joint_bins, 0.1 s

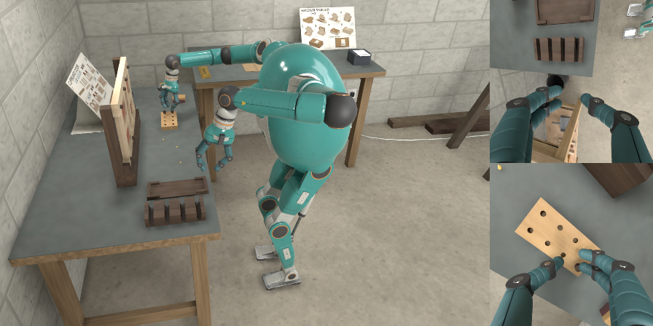R joints 44 68 -24 93 67 -87 71, 511 -420 838, 16 -2 -99, 68 -73 13, 22, tips 0 -20 145, 12 19 146, -12 19 146. L joints 115 114 -94 128 96 -73 36, 392 395 1021, 28 0 -96, -96 3 -28, 27, tips 0 23 146, 12 -22 147, -12 -22 147. Torso joints 454. Base. Camera 481 1363 1703, -16 -80 -57, -98 19 1

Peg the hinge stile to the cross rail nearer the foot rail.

132 128 126 117 132 121 118 44 128 128 128 128 128 128 128 128 128 128 128 128 128 128 128 128 56 128 128 128 128 128 128 128 128 128 128 128 128 128
